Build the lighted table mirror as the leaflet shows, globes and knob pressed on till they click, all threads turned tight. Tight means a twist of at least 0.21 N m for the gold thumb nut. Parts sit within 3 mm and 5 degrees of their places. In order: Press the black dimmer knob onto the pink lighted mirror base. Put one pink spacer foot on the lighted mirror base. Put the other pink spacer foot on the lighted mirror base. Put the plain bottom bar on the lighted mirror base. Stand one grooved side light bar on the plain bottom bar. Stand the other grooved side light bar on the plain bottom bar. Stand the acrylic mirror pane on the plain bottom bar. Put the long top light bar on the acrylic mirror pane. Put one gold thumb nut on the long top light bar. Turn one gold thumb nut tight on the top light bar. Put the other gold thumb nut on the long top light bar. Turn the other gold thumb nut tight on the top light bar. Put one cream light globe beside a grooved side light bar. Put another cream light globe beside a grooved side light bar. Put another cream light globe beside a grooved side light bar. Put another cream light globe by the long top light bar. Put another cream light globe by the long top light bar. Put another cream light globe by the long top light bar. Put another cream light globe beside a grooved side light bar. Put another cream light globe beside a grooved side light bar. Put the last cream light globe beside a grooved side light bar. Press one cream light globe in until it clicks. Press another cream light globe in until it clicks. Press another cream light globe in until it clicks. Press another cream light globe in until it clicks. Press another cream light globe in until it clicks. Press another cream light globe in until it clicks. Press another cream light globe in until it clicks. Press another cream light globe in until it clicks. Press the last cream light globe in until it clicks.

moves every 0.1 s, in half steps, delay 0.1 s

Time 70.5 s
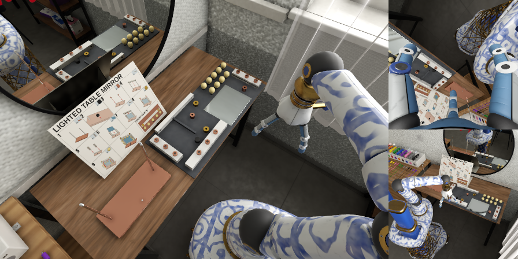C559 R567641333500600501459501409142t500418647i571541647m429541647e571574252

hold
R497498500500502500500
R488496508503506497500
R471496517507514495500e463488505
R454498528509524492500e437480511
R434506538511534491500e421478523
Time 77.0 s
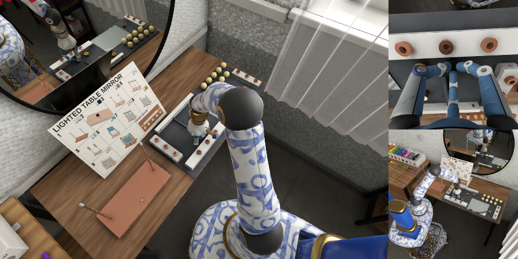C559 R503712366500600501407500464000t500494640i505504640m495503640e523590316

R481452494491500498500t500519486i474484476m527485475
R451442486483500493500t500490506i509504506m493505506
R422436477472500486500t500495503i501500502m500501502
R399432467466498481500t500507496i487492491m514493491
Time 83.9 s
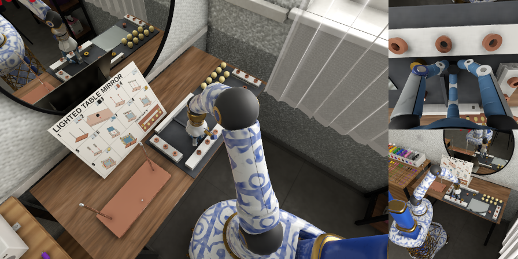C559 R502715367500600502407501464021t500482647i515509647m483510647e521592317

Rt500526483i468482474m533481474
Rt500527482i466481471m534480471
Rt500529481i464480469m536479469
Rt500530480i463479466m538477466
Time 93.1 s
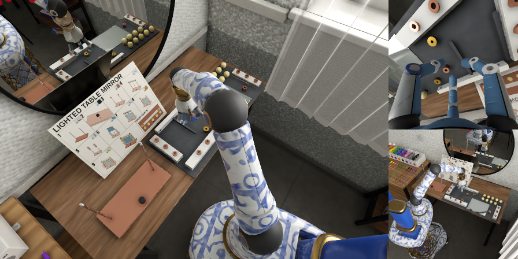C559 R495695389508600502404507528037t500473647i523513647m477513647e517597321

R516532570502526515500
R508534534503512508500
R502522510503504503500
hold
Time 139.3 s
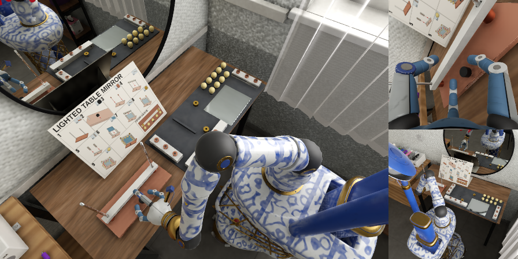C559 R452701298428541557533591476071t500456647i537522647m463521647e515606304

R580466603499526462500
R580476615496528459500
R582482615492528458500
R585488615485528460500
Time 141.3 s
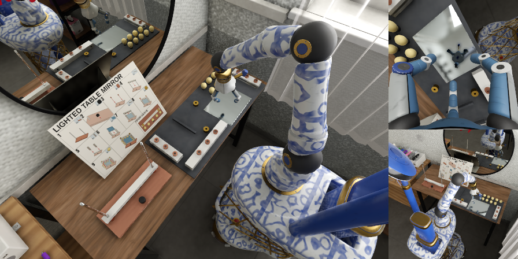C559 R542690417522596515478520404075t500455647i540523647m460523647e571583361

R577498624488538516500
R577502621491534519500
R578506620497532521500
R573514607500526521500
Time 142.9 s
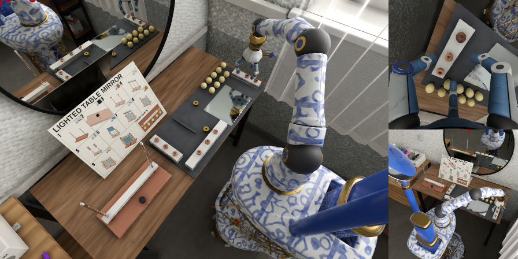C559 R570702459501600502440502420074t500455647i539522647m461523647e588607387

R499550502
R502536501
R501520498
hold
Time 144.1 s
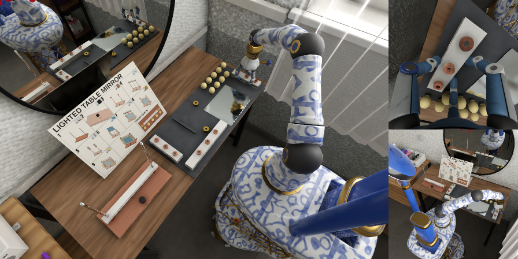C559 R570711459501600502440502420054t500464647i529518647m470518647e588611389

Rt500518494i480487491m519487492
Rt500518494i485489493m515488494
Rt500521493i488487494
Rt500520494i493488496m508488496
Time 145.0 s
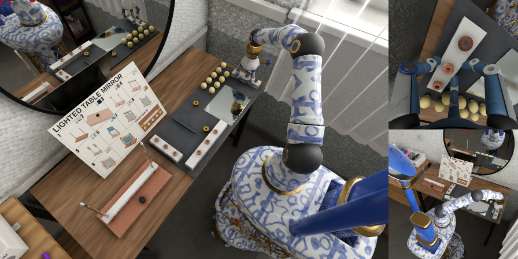C559 R570711459501600502440502420042t500465647i520515645m479515645e588611389

R500460500
R494446498500496497500t500520493i495485495m505485495
R468432482499484492500
R438426461498470485500i496485496m504485496
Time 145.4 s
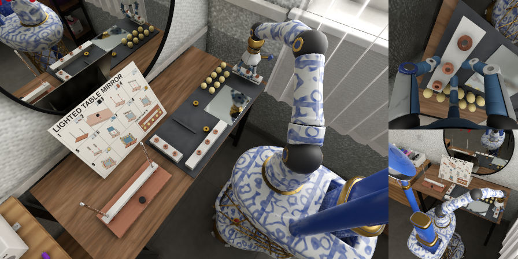C559 R569702459502600503442503419042t500464647i521514645m479514645e588607387

R414428443497456476500
R402436430498448469500i497486496m503486496
R396444422501442466500
R397446417504438466500
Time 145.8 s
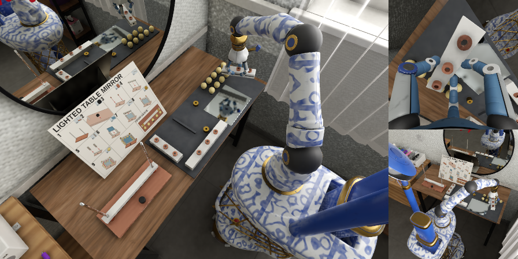C559 R552688447519598505472511405042t500463647i521513645m479514645e576597379

R400448414506434466500
R402448414509434465500
R405448417512436465500
R408448419515436468500
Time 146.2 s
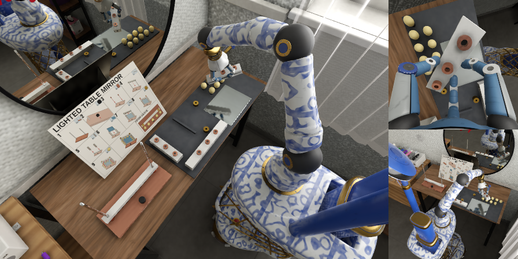C559 R531676430537590524521517404042t500463647i521513645m479514645e562588366

R411448419518436471500e471474440
R414446416519438472500
R417446416522438474500t500522492i498486496m502486496
R417446413525438477500
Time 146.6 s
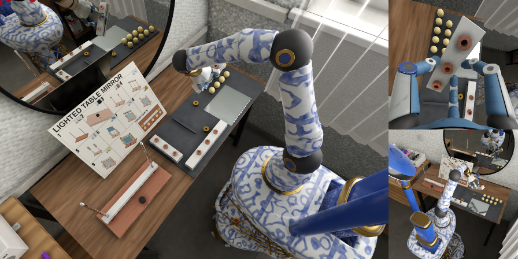C559 R510663411536574557570520431042t500463647i521513645m479513645e554581349

R419444410527440478500
R421442409527442481500
R425442404529442485500
R428442400529444488500
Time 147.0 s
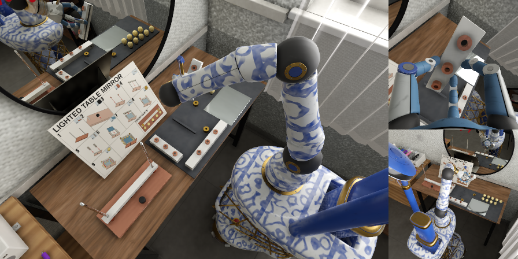C559 R492651392515555582594519471042t500463647i521513645m478513644e553577336

R434444396529444491500
R438446395528446493500
R444446392528448495500t500521494i487491494m513492494
R449446388528450498500
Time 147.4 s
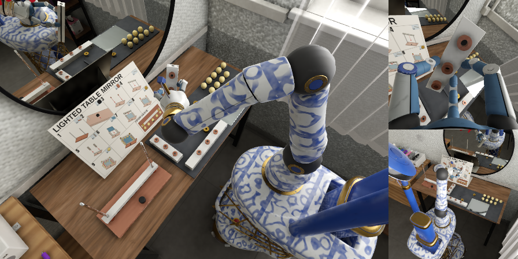C559 R480640373487539591599515508042t500463647i521513644m478513644e555574329

R454448385528450501500
R459450384529450504500
R464454380529450504500
R468458379527450505500i490487494m509489495e516494482
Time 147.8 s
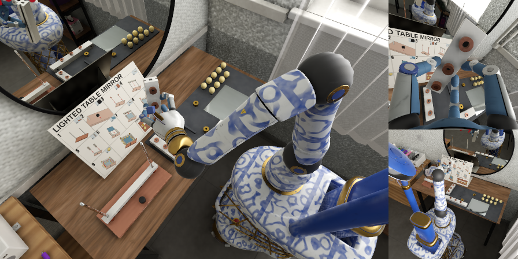C559 R469629348454519587589510545039t500465647i518516644m482515644e559572321

R473462380526450510500
R473470388523452510500
R468490413519460509500
R463510446515470508500
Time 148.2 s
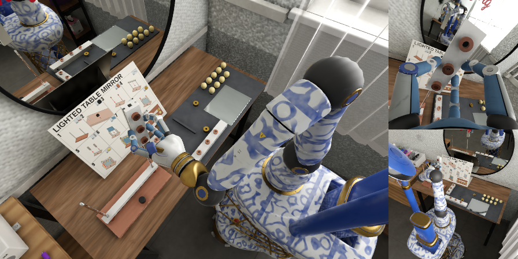C559 R463621323426502568568503573039t500465647i517516644m482515644e562571317

R464522484507484504500i491486494m508489495
R472524510503494500500
R487514515
R495506509
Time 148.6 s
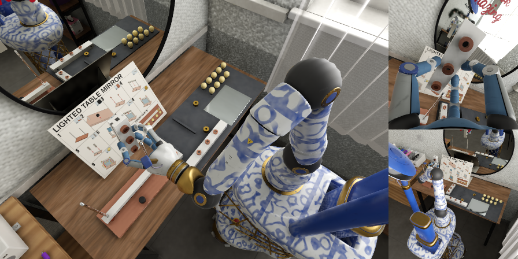C559 R456625320420497560560501580039t500465647i518516644m482515644e554574319

hold
hold
Ri492485493m507488495
hold
R502500501
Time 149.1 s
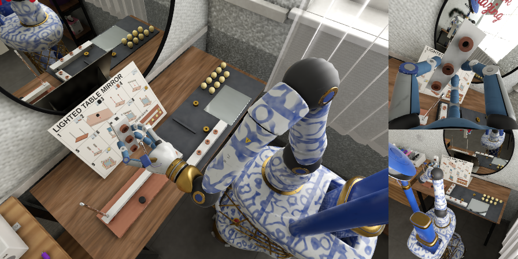C559 R455626320420497560560501580038t500465647i517515644m482515644e554574319

hold
Rt500520493i493486494
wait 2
R510502516501496498500
R518506531501492498500i493485495m506489496
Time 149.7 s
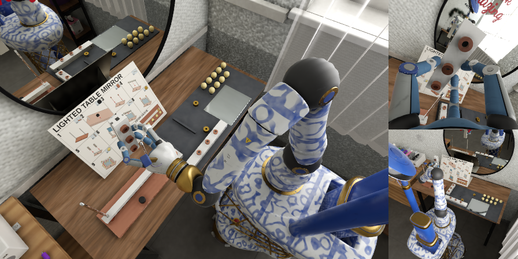C559 R456626320420497560560501580038t500464647i517515644m482514643e554574319

R525508538501490498500
R521512534503492497500
R513514522
R505514510501498498500
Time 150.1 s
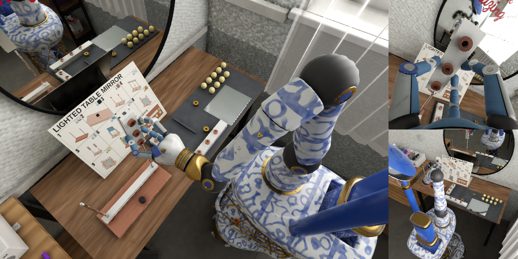C559 R460628327416497555555498584039t500464647i518515644m482514643e561572319

R502514501
R500512500
R500508500
hold
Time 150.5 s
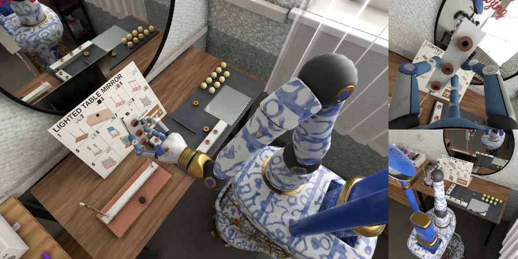C559 R460631328416498554554497584039t500464647i518515644m482514643e560572320

hold
hold
R499504504493500502500i494485494m505489496
R499508510490502502500
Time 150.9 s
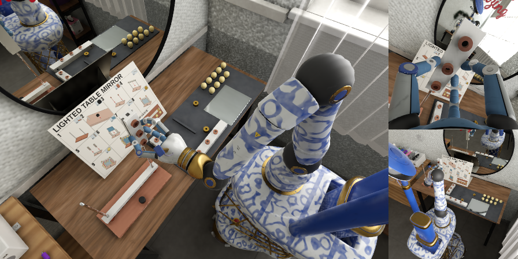C559 R460631328416498554554498584039t500464647i518515644m482514643e559572320

R501510508492502501500
R500510503
R501510498
R500510497503500500500t500521493i494485495m504489497
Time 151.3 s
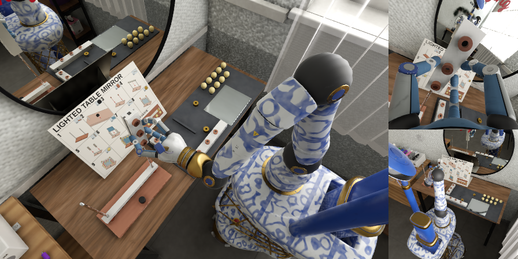C559 R460634329416500555555502584039t500464647i518514644m482514643e559572320

R500506497
R500502500502500501500
hold
hold
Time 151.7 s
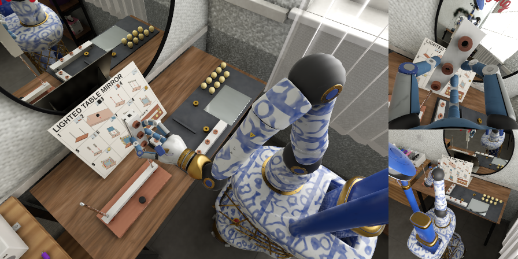C559 R460635329416499555555501584039t500464647i518514644m482514644e556573321

R500520500t500520493i496485495m503490497
R500544500502498501500t500519494i498486496m500491498
R498570499503498500500t500517494i499487497m499492499e421538529
R500584500503498500500t500517495i499489498m498493500e406552531
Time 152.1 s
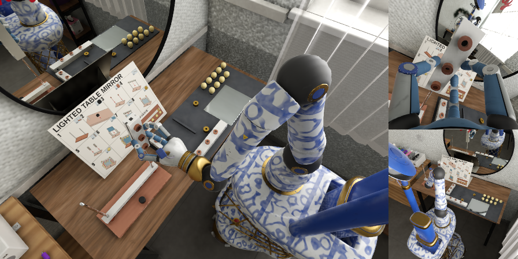C559 R460643329416498554554501584039t500464647i519514644m481514643e547577324

R500592500503498500500t500516495i500489498m497493500e397564526
R500594500i500490498e399572518
R500596500503498500500m497493500e406578507
R500594500t500515496i500491498e420574482
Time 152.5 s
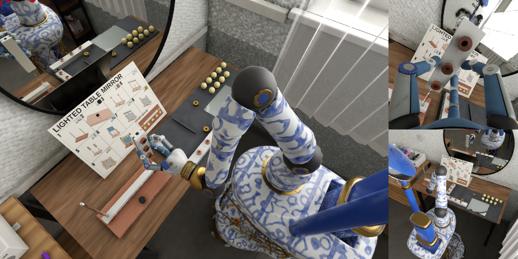C559 R460662328415498553553500585040t500463647i519514644m481514644e527592328

R500590500502498501500e431568460
R500582500503498500500m497493500e443562450
R500564500e459548453
R502546501e473534461
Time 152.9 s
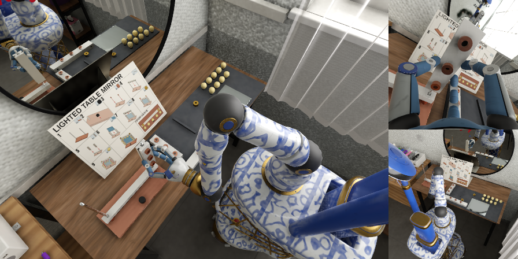C559 R459678328414497551551499586040t500463647i519514644m480514644e516602322

R502532501500500500500e484524470
R500522500500498500500t500511497i500493499m499497500e490518478
R500512500t500504499i500498500m499498500
Rt500499500i501500500m499500500
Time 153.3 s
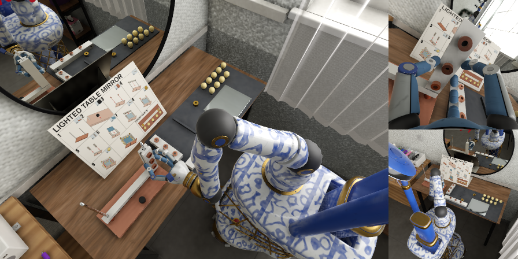C559 R459685328414497550551499586041t500463647i519515644m481514644e512608315

Rt500499500i501500500m498500500
Rt500498500i503500500m498501500
Rt500498500i503501500m497501500
Rt500495500i509504501m492504501
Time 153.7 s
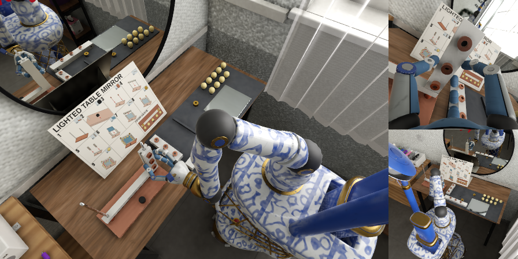C559 R459685328414497551551499586045t500460647i520515644m479515644e512609315

Rt500491500i516507502m486507502
Rt500494500i515506502m486506502
Rt500499499
Rt500503499m494502500
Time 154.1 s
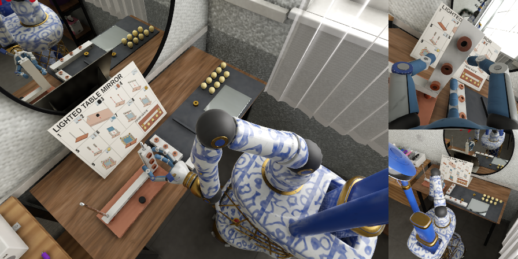C559 R459685328414497551551499586070t500453647i536522646m465521646e512609315

Rt500503500i502500500m497501500
hold
Ri501500500
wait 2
R507500495
R515500489e501498477
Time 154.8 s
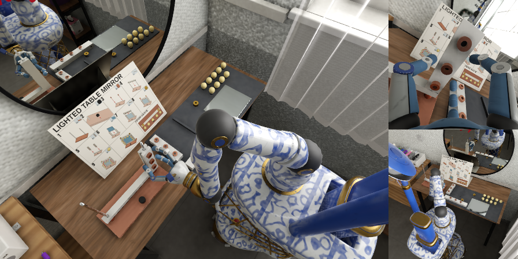C559 R459685328414497551551499586071t500456647i537522646m462522646e512609315

R524500481e504496459
R532498475t500498500i502501500m498501500e508496448
R534500471500506500500e509496444
R529502470497512497500i502501500e513496442
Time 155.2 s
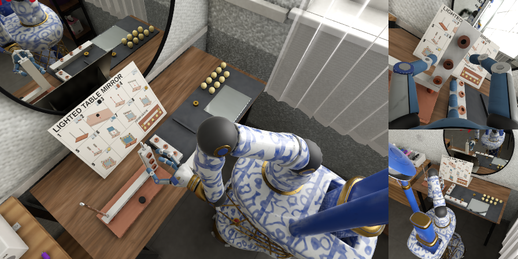C559 R465685324414497550550499586073t500456647i538522646m462522646e513608305

R514506472491524495500e521488443
R501510472485536492500e521486458
R493516462473542492500e516486479
R494520452458544493500
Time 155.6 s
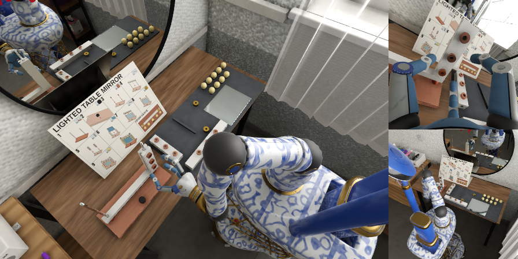C559 R467687318425505566566503575075t500454647i539523646m461523646e516606296

R500522455450544493500
R506522466449544495500
R512518481447542496500
R518516495446542498500
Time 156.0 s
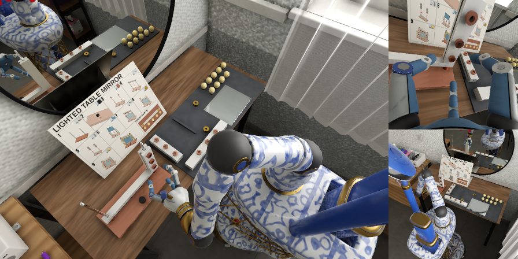C559 R468691311446529579584520551075t500454647i539523646m461523646e518603298

R522512509446546501500
R523506520446548503500
R525500532448550508500
R528498544450552512500
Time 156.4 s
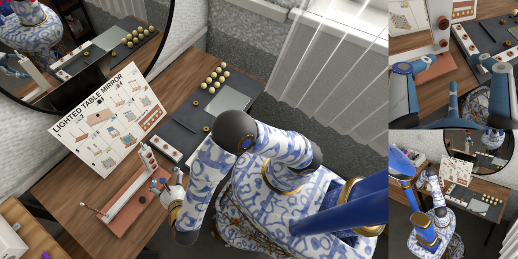C559 R473695312470559575594533511075t500454647i539523646m461523646e521597309

R525494554454556516500
R522490562457560518500
R519490572462566519500
R515490580467570522500
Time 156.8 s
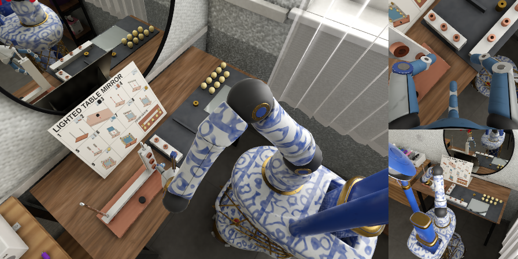C559 R479695324490582556581539457075t500454647i539523646m461523646e533586325

R511494587473574522500
R511496590474576520500
R510498594477578520500
R510500597478578518500
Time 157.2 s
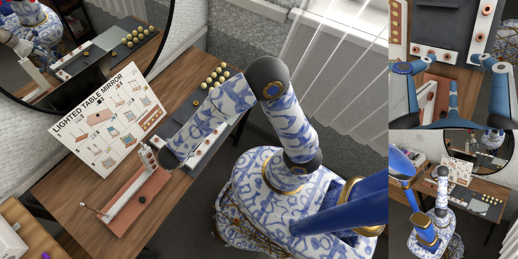C559 R482694340501591542546537419075t500454647i539523646m461523646e538583333

R510504597480578517500
R509508599478578516500
R509510599478576516500
R509510596477570517500
